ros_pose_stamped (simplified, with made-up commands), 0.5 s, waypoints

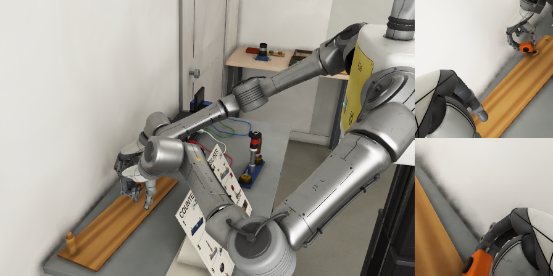R 816 -163 876, 0 0 -100, 96 27 0, 42, tips 13 18 134, 26 76 135, 6 77 135, -11 47 60. L 661 162 1029, 0 1 -100, -87 49 0, 16, tips 15 -28 135, 17 -73 136, 7 -47 80, -11 -44 71. Base. Camera 350 985 1703, 14 -87 -48, -98 -17 3
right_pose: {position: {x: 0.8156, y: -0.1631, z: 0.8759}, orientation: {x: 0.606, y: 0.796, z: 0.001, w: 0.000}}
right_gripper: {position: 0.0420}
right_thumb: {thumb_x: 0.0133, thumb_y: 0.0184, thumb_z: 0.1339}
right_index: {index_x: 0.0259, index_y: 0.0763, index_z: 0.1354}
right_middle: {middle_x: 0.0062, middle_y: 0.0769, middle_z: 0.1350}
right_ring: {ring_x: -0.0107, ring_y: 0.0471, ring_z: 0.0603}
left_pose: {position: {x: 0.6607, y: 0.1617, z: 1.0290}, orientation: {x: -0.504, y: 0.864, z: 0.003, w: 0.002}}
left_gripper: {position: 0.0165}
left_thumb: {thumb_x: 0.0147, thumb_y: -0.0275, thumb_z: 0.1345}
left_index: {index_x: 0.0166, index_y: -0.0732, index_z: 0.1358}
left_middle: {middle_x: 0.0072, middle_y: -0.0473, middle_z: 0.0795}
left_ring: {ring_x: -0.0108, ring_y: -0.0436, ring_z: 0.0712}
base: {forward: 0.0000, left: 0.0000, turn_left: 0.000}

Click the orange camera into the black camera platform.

right_pose: {position: {x: 0.7080, y: -0.2169, z: 1.0164}, orientation: {x: 0.424, y: 0.905, z: 0.000, w: 0.002}}
right_gripper: {position: 0.0274}
right_thumb: {thumb_x: 0.0168, thumb_y: 0.0615, thumb_z: 0.1198}
right_index: {index_x: 0.0232, index_y: 0.0548, index_z: 0.1289}
right_middle: {middle_x: 0.0057, middle_y: 0.0565, middle_z: 0.1274}
right_ring: {ring_x: -0.0107, ring_y: 0.0472, ring_z: 0.0603}
left_pose: {position: {x: 0.6604, y: 0.1611, z: 1.0293}, orientation: {x: -0.504, y: 0.864, z: 0.003, w: 0.002}}
left_gripper: {position: 0.0162}
left_thumb: {thumb_x: 0.0150, thumb_y: -0.0272, thumb_z: 0.1345}
left_index: {index_x: 0.0172, index_y: -0.0735, index_z: 0.1358}
left_middle: {middle_x: 0.0071, middle_y: -0.0469, middle_z: 0.0791}
left_ring: {ring_x: -0.0108, ring_y: -0.0440, ring_z: 0.0707}
base: {forward: 0.0000, left: 0.0001, turn_left: 0.001}
